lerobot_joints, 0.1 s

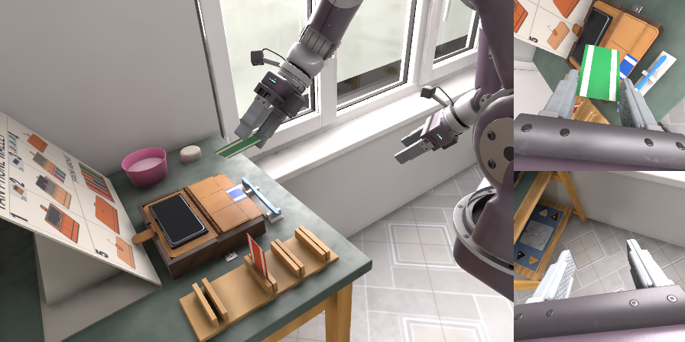R joints 9 45 38 106 148 52 -8, 461 -159 -10, 62 33 -71, 48 -88 1, 69. L joints -14 28 42 66 126 -65 64, 515 245 166, 8 74 -67, 32 -66 -68, 53. Torso joints 703. Base. Camera -34 528 499, 74 -38 -56, -53 -84 -12
{"right_j1.pos": 9.3, "right_j2.pos": 45.2, "right_j3.pos": 37.9, "right_j4.pos": 106.3, "right_j5.pos": 147.7, "right_j6.pos": 52.4, "right_j7.pos": -8.2, "right_grip.pos": 73, "left_j1.pos": -13.8, "left_j2.pos": 27.8, "left_j3.pos": 42.2, "left_j4.pos": 66.1, "left_j5.pos": 126.1, "left_j6.pos": -65.3, "left_j7.pos": 63.6, "left_grip.pos": 56, "t1.pos": 703.0, "forward.pos": 0.0, "left.pos": 0.0, "turn_left.pos": 0.0}

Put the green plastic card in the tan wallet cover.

{"right_j1.pos": 9.3, "right_j2.pos": 45.2, "right_j3.pos": 37.9, "right_j4.pos": 106.3, "right_j5.pos": 147.6, "right_j6.pos": 52.4, "right_j7.pos": -8.2, "right_grip.pos": 74, "left_j1.pos": -14.7, "left_j2.pos": 37.6, "left_j3.pos": 40.9, "left_j4.pos": 54.8, "left_j5.pos": 125.7, "left_j6.pos": -69.1, "left_j7.pos": 84.2, "left_grip.pos": 53, "t1.pos": 703.0, "forward.pos": 0.0, "left.pos": 0.0, "turn_left.pos": 0.0}
